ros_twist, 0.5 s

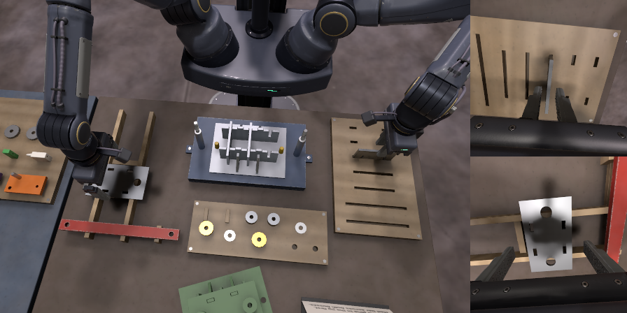R 517 -334 69, 0 0 -100, 100 0 0, 108. L 385 337 67, 0 0 -100, -100 0 0, 22. Base. Camera 765 11 801, -40 -5 -91, -10 100 -2

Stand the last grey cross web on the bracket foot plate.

right_twist: {linear: {x: 0.000, y: 0.000, z: 0.000}, angular: {x: 0.00, y: 0.00, z: 0.00}}
right_gripper: {position: 0.108}
left_twist: {linear: {x: 0.000, y: 0.000, z: -0.048}, angular: {x: 0.00, y: 0.00, z: 0.00}}
left_gripper: {position: 0.022}
cmd_vel: {linear: {x: 0.000, y: 0.000}, angular: {z: 0.000}}
